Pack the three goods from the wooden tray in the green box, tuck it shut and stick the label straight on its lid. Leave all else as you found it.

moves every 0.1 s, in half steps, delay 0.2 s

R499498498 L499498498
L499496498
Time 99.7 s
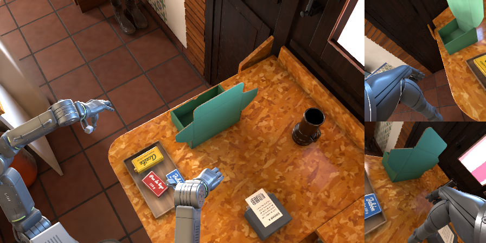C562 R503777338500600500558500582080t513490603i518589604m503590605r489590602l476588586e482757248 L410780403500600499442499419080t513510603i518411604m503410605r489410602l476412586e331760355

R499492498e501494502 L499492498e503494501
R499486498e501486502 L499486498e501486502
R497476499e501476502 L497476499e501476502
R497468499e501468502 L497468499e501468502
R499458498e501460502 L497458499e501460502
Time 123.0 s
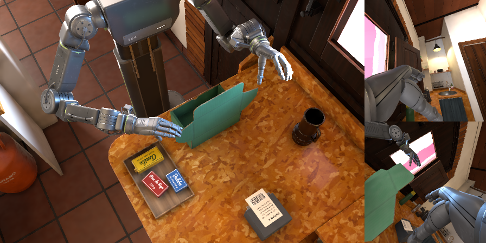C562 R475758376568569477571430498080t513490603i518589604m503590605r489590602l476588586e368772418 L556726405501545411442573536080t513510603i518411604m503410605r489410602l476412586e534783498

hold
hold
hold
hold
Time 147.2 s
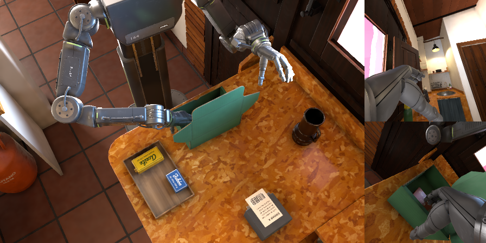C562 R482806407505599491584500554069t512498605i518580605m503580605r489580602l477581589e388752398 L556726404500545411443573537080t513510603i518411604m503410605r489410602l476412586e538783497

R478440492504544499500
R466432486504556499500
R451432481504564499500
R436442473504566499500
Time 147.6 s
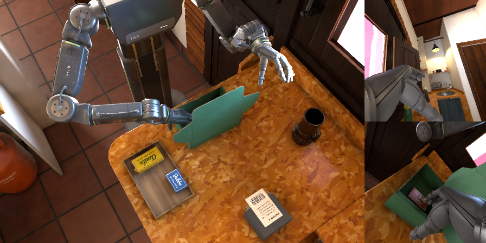C562 R480800407504600492592499539069t512498605i518580605m503580605r489580602l477581589e385750398 L556726404500545411443573537080t513510603i518411604m503410605r489410602l476412586e538783497

R426456468504568499500
R419470460506568498500
R417482454506568498500
R419494447506570498500
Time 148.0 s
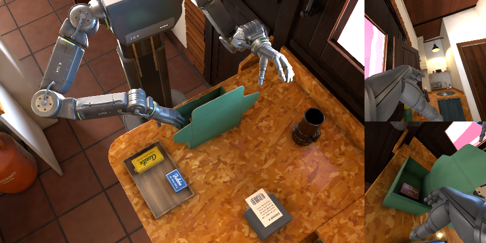C562 R471791402502600493600498504069t512498605i518580605m503580605r489580602l477581589e374747401 L556726404500545411443573537080t513510603i518411604m503410605r489410602l476412586e538783497

R426506443504570499500
R434518436504570499500
R445528430504568499500
R455540429504568499500e489508512
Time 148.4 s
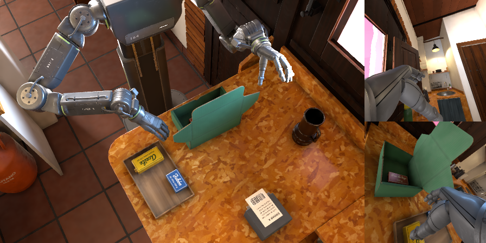C562 R458791394501600495594498466069t512498605i518580605m503580605r489580602l477581589e362744406 L556726404500545411443573537080t513510603i518411604m503410605r489410602l476412586e538783497

R464550432504568501500
R473562444504566501500
R481566456504562499500
R489560472502550499500
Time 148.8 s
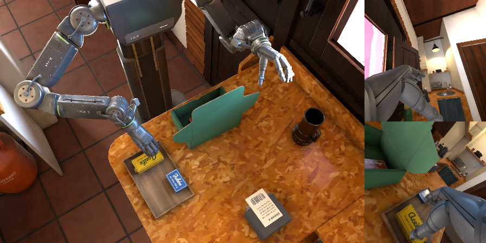C562 R451797383500600498575499434069t512498605i518580605m503580605r489580602l477581589e359745409 L556726404500545411443573537080t513510603i518411604m503410605r489410602l476412586e538783497

R495546485502536499500
R498528494500522500500
hold
hold
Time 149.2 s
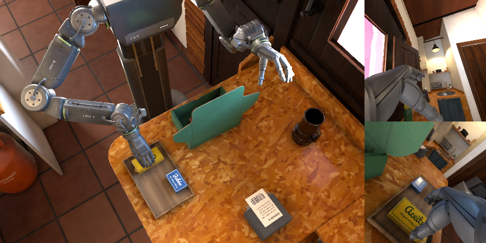C562 R449806377500600500554500416069t512498605i518580605m503580605r489580602l477581589e362752410 L556726404500545411443573537080t513510603i518411604m503410605r489410602l476412586e538783497

hold
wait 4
R501500504
hold
hold
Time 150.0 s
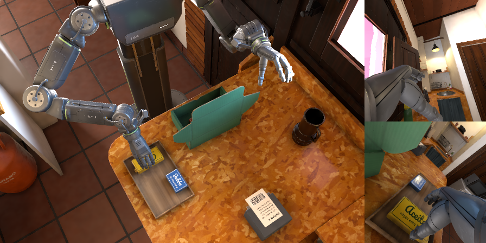C562 R449807377500600500553500415069t512498605i518580605m503580605r489580602l477581589e362752410 L556726404500545411443573537080t513510603i518411604m503410605r489410602l476412586e538783497

R501498502
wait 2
R499506503r500499500l500499501
R499516504t500503500i500497500m500499500
R500532506t500500499i500499500
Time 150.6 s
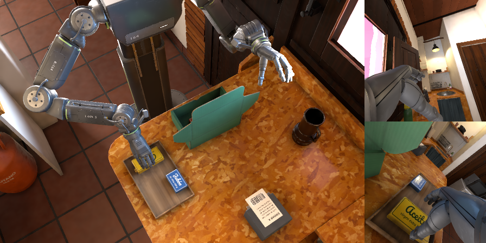C562 R449807377500600500553500415069t512498605i518580605m503580605r489580602l477581589e363752410 L556726404500545411443573537080t513510603i518411604m503410605r489410602l476412586e538783497

R503544508500502500500t500501500i500499500
R502550506t500508501i500495501m500496500
R501548504t500501500i500501500m500499500
R499538503i500501500
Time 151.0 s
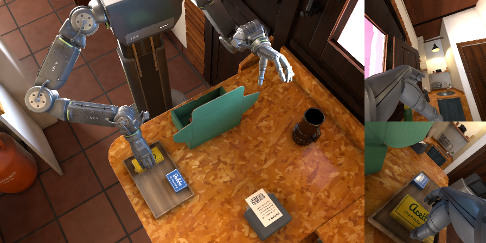C562 R449812378500600500552500415066t512500605i518578605m503579605r489579602l477580590e363754411 L556726404500545411443573537080t513510603i518411604m503410605r489410602l476412586e538783497

R499526503t500496499
hold
hold
R501500502
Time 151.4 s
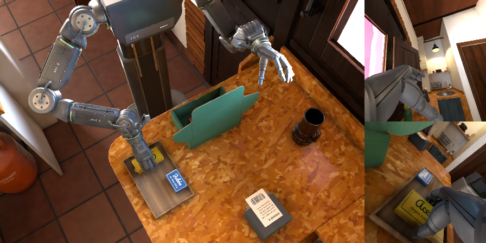C562 R449819378500600500552500414065t512500605i518578606m503578605r489579602l477580590e364758412 L556726404500545411443573537080t513510603i518411604m503410605r489410602l476412586e538783497

Rt500502500i500499500m500497500r500498500l500492502
Rt500505500i500496500m500495500r500495500l500490502
Rl500491501
Rt500505500i500496500m500495500r500495500l500499500
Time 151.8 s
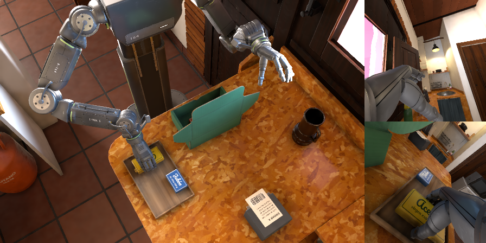C562 R450819378500600500552500414064t512501605i518578606m503577605r489578602l477576591e364758412 L556726404500545411443573537080t513510603i518411604m503410605r489410602l476412586e538783497

Rt500499500i500496500m500495500r500495500
Rt500499500i500496500m500495500r500495500
Ri500496500m501500500r500495500
Ri500496500m500501500r500495500
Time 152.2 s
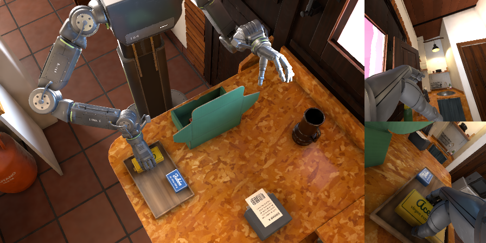C562 R450819378500600500552500414056t513502604i518572606m503571606r489571602l477572591e365758412 L556726404500545411443573537080t513510603i518411604m503410605r489410602l476412586e538783497

Ri500500499r500495500
Rt500508501i500498500m500497500r500499500l500499500
Rt500516500i500495500m500495499r500499500l500498500
Rt501521499i500492500m500494499r501497499
Ri500491499m500495499l500498500
